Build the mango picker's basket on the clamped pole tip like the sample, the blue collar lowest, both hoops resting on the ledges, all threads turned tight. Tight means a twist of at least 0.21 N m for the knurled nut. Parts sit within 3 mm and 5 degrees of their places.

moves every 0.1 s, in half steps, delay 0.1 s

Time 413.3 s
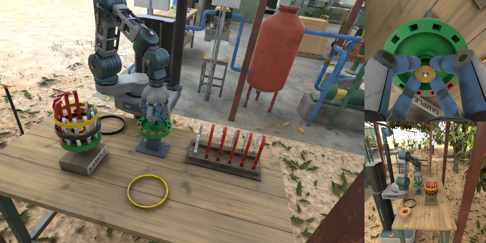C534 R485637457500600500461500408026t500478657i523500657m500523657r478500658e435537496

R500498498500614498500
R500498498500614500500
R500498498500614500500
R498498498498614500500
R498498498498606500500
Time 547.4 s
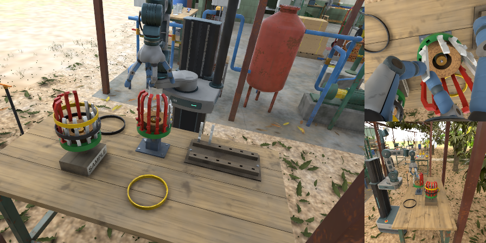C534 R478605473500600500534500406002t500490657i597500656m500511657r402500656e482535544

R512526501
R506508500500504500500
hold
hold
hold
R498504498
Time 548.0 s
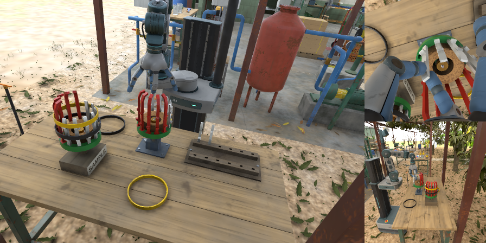C534 R481610473500600500525500403002t500490657i597500656m500511657r402500656e482535544

R498508496500498500500
R498510494
R500510496
R500510498
R500510500
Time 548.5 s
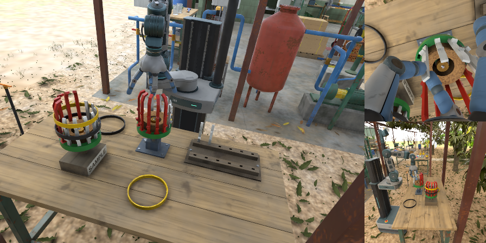C534 R480613472500600500526500403002t500490657i597500656m500511657r402500656e482535543

R500510500
R500510500
R500512500
R500512502
R500510502
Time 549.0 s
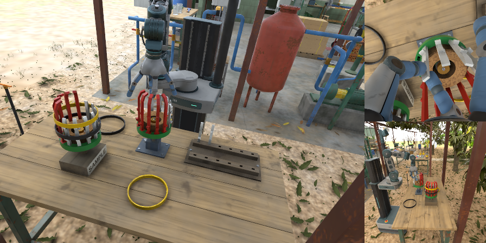C534 R480616472500600500526500403002t500490657i597500656m500511657r402500656e482535543

R500508500
R500506500
hold
hold
hold
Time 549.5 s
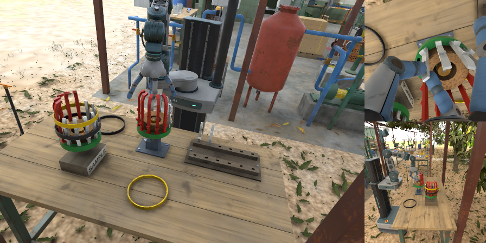C534 R480617472500600500526500403002t500490657i597500656m500511657r402500656e482535542

Rt500508496m500486493
R500498500500502500500t500502499m500497498
R500498500500504500500t500499500m500501500
R500498500500504500500t500497500m500503500
R500500500500504500500t500493500i503500498m500506500r497500498
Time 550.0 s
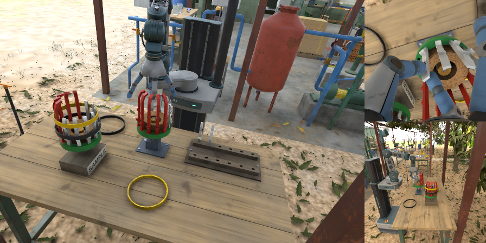C534 R480617472500600500524500403006t500488657i597500656m500513657r402500656e482535542

R500496500t500487500i514500492m500513500r486500492
R500474500t500490500i518500489m500510500r483500490
R504452500500502500500i516500490r483500489
R520438493500510500500i511500492r487500490
R541434486500522500500i508500494r491500492
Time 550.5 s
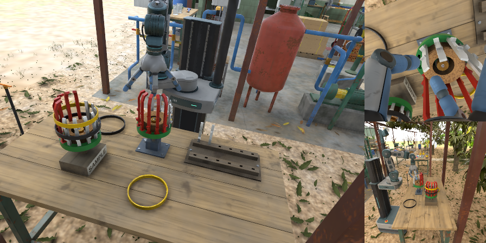C534 R481610472500600500521500402029t500476657i615500645m500524657r384500645e482535544

R577446477500540500500i507500495r494500495e501500476
R605466472500556500500i505500496
R619498473500562500500
R621524477502560500500i501500499
R615548485500550498500
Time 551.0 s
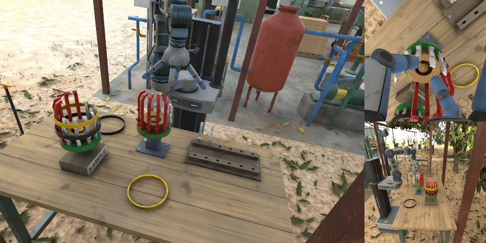C534 R505602466499600500477500403030t500475657i624500639m500524657r376500638e483536537

R606568492500538498500
R594586498
R582596503500498498500
R569600508498480498500
R555598509498470498500
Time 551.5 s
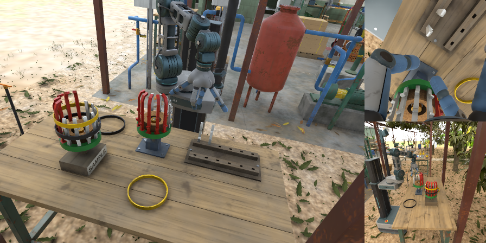C534 R531622465499600500459500409030t500475657i624500638m500524657r376500638e491535523

R538582506500470498500
R524560505500476498500
R510532503500486498500
hold
hold
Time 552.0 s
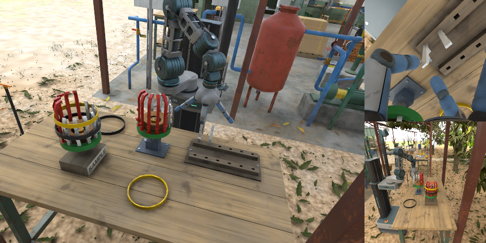C534 R538638467499600500477500403030t500475657i624500638m500524657r376500638e499535514

hold
R500516498t500504500m500495500
R500534498
R502540498500502500500t500504500m500495500
R500534500t500504500m500495500
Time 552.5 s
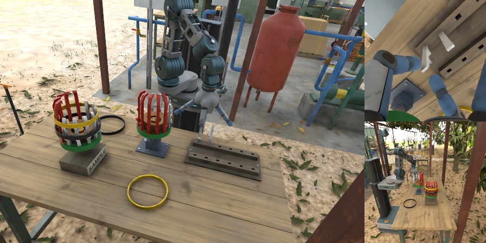C534 R538643466499600500477500403023t500479657i624500638m500520657r376500638e501535512

R500520500t500504500m500495500
Rt500504500m500495500
R500500500t500504500m500495500
Rt500504500m500495500
Rt500504500m500495500
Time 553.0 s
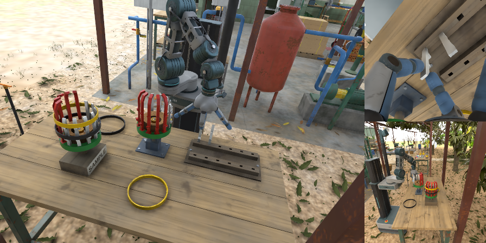C534 R538646466500600500476500403009t500485657i624500638m500513658r376500638e503536509

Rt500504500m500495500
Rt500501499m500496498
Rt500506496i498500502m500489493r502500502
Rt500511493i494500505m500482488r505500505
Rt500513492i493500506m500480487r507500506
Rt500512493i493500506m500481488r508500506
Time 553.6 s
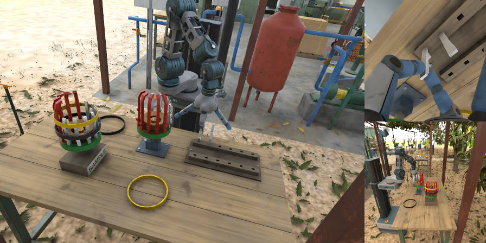C534 R538646466500600500476500403003t500488656i622500640m500509657r378500640e503536509

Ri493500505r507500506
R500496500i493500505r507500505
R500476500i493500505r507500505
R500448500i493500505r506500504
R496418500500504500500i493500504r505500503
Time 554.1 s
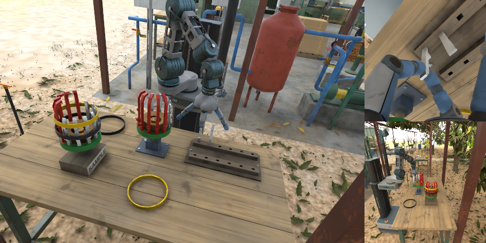C534 R539644466500600500476500403002t500488656i611500649m500509657r389500649e502535511

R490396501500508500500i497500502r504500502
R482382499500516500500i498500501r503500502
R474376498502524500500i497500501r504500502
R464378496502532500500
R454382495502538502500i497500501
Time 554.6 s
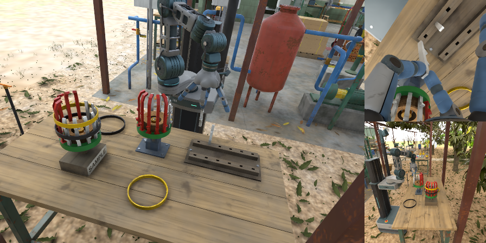C534 R535617466501600499466500406001t500489656i604500653m500509657r396500653e492535522

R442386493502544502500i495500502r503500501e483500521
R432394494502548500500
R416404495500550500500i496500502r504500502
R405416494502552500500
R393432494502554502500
